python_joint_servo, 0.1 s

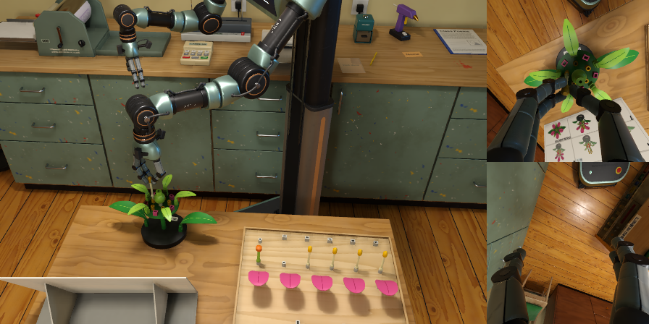R joints 13 16 93 17 -106 -89, 481 -330 243, 0 0 -100, 0 100 0, 126, tips 0 -75 146, 12 74 147, -12 74 147. L joints 35 2 57 3 -91 -57, 602 255 216, 1 -2 -100, -56 83 -2, 2, tips 0 10 146, 12 -9 147, -12 -9 147. Torso joints 945. Base. Camera 822 1311 1111, -35 -70 -62, -90 44 0
right.servo_j([0.219, 0.283, 1.630, 0.288, -1.846, -1.554])
right.gripper.move(0.126)
right.move_thumb(0.000, -0.075, 0.146)
right.move_index(0.012, 0.074, 0.147)
right.move_middle(-0.012, 0.074, 0.147)
left.servo_j([0.616, 0.042, 0.993, 0.053, -1.595, -0.999])
left.gripper.move(0.002)
left.move_thumb(0.000, 0.010, 0.146)
left.move_index(0.012, -0.009, 0.147)
left.move_middle(-0.012, -0.009, 0.147)
torso.move(0.945)
base.move(0.000, 0.000, 0.000)

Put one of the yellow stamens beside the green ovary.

left.servo_j([0.617, 0.042, 0.976, 0.053, -1.578, -1.000])
left.gripper.move(0.000)
left.move_thumb(0.000, 0.006, 0.144)
left.move_index(0.012, -0.006, 0.146)
left.move_middle(-0.012, -0.006, 0.145)
